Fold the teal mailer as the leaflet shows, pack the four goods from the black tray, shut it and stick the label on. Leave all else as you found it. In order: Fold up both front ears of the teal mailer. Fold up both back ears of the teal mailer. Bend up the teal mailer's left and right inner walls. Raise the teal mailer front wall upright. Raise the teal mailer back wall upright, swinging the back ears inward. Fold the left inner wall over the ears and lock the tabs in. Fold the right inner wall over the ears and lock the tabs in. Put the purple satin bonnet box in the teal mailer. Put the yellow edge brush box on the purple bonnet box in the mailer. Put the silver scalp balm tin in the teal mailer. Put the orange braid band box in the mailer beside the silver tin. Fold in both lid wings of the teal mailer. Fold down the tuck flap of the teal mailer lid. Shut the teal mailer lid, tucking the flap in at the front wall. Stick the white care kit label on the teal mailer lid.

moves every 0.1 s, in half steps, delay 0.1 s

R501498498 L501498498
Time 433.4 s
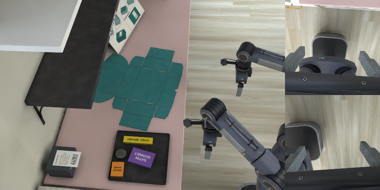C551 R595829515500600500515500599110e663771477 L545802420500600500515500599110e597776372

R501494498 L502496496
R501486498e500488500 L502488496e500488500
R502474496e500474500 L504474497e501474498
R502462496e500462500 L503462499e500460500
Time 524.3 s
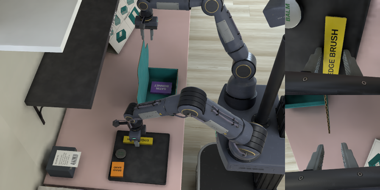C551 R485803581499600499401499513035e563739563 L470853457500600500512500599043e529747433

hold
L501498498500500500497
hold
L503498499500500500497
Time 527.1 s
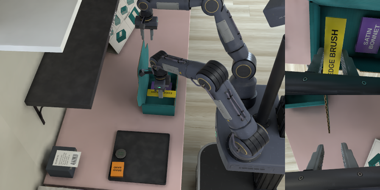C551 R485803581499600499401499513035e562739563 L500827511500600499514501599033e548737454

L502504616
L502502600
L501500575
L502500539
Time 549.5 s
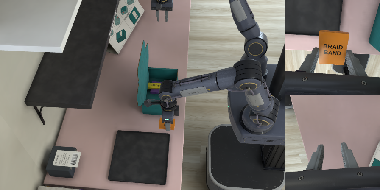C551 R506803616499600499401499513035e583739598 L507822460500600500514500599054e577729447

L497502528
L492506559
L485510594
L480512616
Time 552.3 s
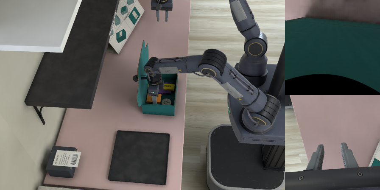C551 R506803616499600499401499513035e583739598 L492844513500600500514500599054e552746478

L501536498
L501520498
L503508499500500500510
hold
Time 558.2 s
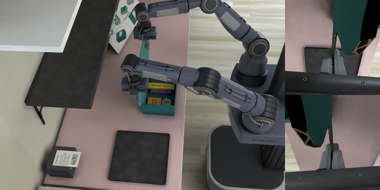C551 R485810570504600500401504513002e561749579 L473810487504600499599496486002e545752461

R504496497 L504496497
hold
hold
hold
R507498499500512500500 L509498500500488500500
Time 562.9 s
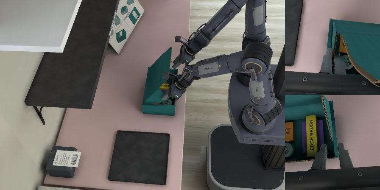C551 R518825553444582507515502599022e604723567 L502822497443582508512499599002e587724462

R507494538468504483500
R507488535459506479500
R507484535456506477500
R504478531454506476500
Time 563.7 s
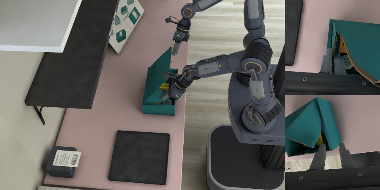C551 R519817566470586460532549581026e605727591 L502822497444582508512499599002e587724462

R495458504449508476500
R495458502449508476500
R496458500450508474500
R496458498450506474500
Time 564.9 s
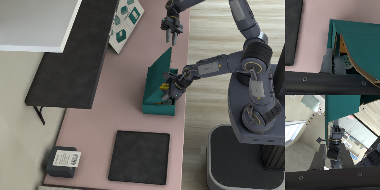C551 R514795560488514402577564500026e584741602 L502822497444582508512499599002e587724462

R493490453
R495496450495500497500
R496498451
R497500462500500500474
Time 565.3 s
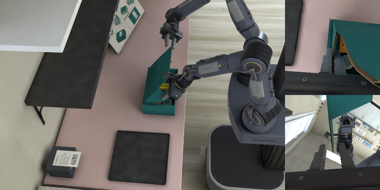C551 R513793551487500401581557489026e581743602 L502822497444582508512499599002e587724462

R499500481
hold
hold
R503498499
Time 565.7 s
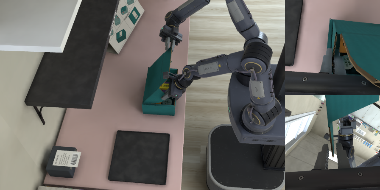C551 R512793547487500401581557489008e580743601 L502822497444582508512499599002e587724462

hold
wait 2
L500498500502500501520
hold
hold
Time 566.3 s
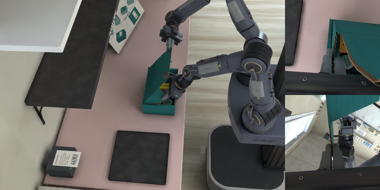C551 R512793547487500401581557489002e580743601 L502822497444582508512499599002e587724462

hold
hold
hold
L508500497
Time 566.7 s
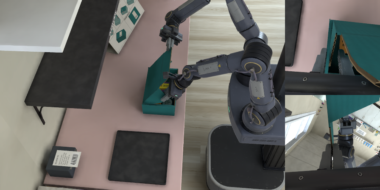C551 R512793547487500401581557489002e580743601 L501822498443582508512499599022e587724462

L515502497
L528508494
L544516494
L544516476
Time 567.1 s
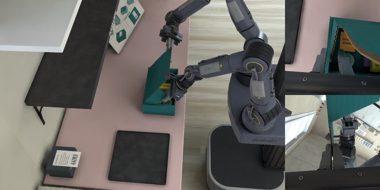C551 R512793547487500401581557489002e580743601 L504823497443582508512499599022e589724462

L521504443
R504500497501500503500 L493484422496506498538
R505504496502500513500 L481466425492520494500
R507506495503500520500 L478452439489532490500
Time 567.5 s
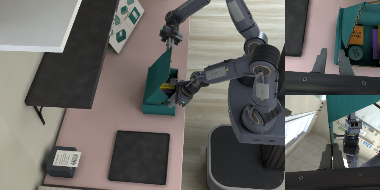C551 R512793547487500401581558489002e580743601 L509824488444582508514499599022e593723455

R512512495507500535500 L478432457486540488500
R518518496508500549500 L481412476484546487500
R520520497509500552500 L488414496486544488500
R514518498508500545500 L495430509489536490500
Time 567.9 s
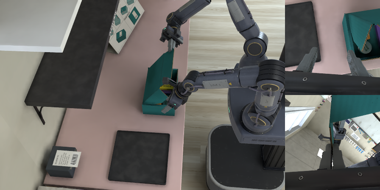C551 R514795547487499401565576491002e580743602 L504811478454588514539506592060e596725441

R510516498507500538500 L499446515490528493500
R510514498507500535500 L499450515492526494500
R510514498506500537500 L501456523492526494500
R507514499506500537500 L503464533490526493500
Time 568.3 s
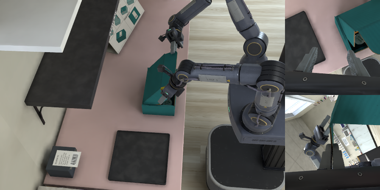C551 R517799546487500401541591494002e580744603 L503798480463591518560508580060e595725441

R507514499506500537500 L506470541490524493500
R507516499506500537500 L506470544492524494500
R507516499506502537500 L508478545492526494500
R504514500507502535500 L511490549492526494500
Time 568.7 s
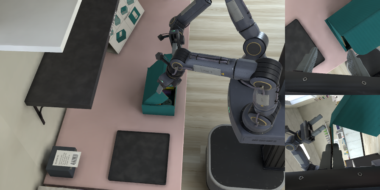C551 R518802546487500401516599497002e580746605 L504791488472594518574509567060e591725444

R503514499507500535500 L512498551492524494500
R504514500506500537500 L512498554492524494500
R504514500506500537500 L512498551492524494500
R503514499507500535500 L512500551492526494500
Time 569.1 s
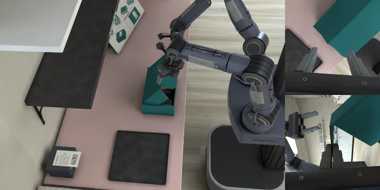C551 R519805546487500401492600501002e579747607 L505790499479596517585509552060e585726449

R501516498507500535500 L513502552491526491500
R501516498507500535500 L512502551491524491500
R498518499508500545500 L515502566489532490500
R496520500509500557500e486516506 L518502586488542489500
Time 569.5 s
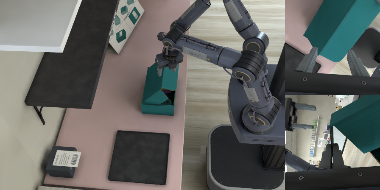C551 R519809546487500401468595504002e578749608 L507790510488598513593506535060e578727457

R494522499508500558500 L521510601484550487500
R493520501509500552500 L521522601482550486500
R496512500507500538500 L518546577486542488500
R498506499505500525500 L513574552491534491500
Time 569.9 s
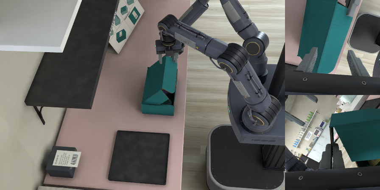C551 R517813546487500401435576508002e575753610 L510792529500600505600499503060e567733472

R501502498502500514500 L507576522496518495500
L503562506498508499500
R501498498501500503500 L502534496
R501498498 L502514496
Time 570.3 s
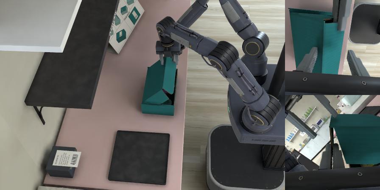C551 R517814547487500401427567509002e575754611 L512807537505600499599495487060e562738480

hold
hold
R501496498501500503513 L505504496
hold
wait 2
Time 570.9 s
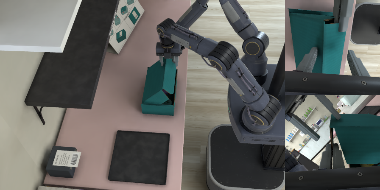C551 R517814547487500401427567510002e575754611 L512808537504600500599496486060e562738480

hold
hold
hold
R505498503499502488500
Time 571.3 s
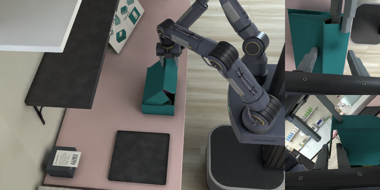C551 R517814547487500401426567509016e575754611 L512808537505600499599495487060e562738480

R511496510496502473500
R514496543497502476497
R514496582499500488500
R488506593506500489500
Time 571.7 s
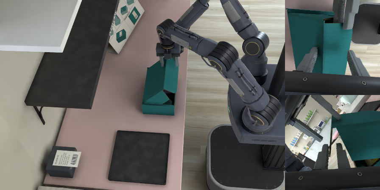C551 R518813550486500401435576509016e576753611 L512809537505600499599495487060e562738480

R449518577511502483500
R414528548517502475500
R399532529524504467500
R395536511528504463500
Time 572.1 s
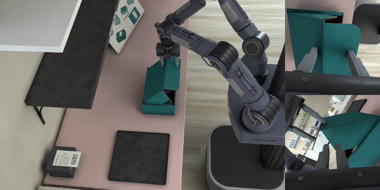C551 R509817567486509401445582515013e573758613 L512808537505600499599495487060e562738480

R395540497528504463500
R404548477528506463500
R412556456528506463500
R429558433528506463500e432542424
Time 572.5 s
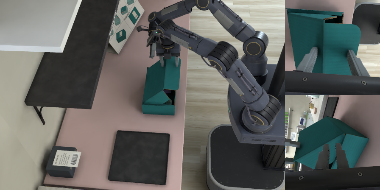C551 R487825567489532406468589534013e560767605 L512808537505600499599495487060e562738480

R445558415529506461500
R464552400527504465500
R480546397521504473500
R500532419514502482500
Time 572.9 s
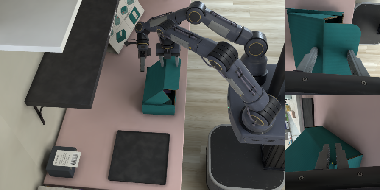C551 R475837552497552414493585552013e548774589 L512808537505600499599495487060e562738480

R518514457
R520500492503502499500 L501508498501500507500
R513498498 L496520498502500517500
R505498498 L494526499503500524500
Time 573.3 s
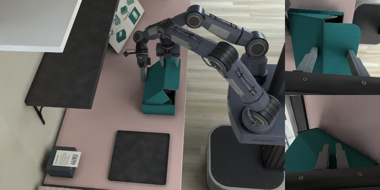C551 R477842541500557418500582557013e547772583 L512809537503600499599496487060e562738479

L491526500506500528500
L491524500504502522500
L488524501503500515500
L487526500500500509500
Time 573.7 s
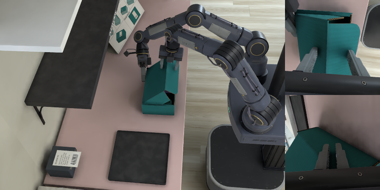C551 R477841541500557418500582557013e547771583 L510814537487599502598513486060e567735477

L487528500
L491526500502500505497
L494526499503500508500
L501526498503500515496
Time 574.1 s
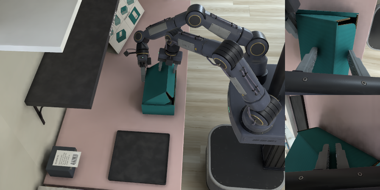C551 R477842541500557418500582557013e547772583 L508819537483598502598518487061e566735478

L506528497503500524500
L511530497503500529500e537482515
L511528497503500529500
L510520498502500522500
